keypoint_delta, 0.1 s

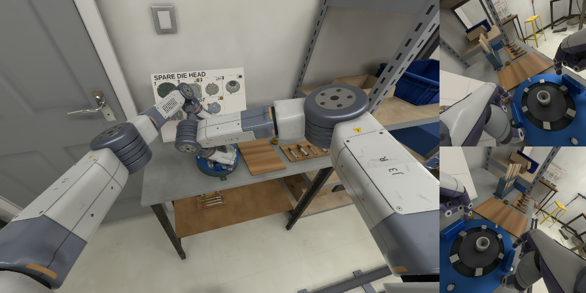R 9 473 410, -4 99 15, 97 0 24, 42, tips 15 8 124, 14 86 125, 7 44 72, -10 41 62, -22 40 57. L -27 474 558, 5 98 -19, -97 0 -24, 42, tips 15 -8 124, 15 -85 125, 6 -44 72, -10 -41 63, -22 -40 56. Base. Head 0 43. Camera 1381, 0 68 73, 100 0 0

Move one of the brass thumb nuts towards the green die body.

R501491500504500501496500499t500501500i500500500m500500502r500500502l500500501 L500487500496500499504500501t500500500i500499500m500500502r500500502l501500502 B500500500 E499500
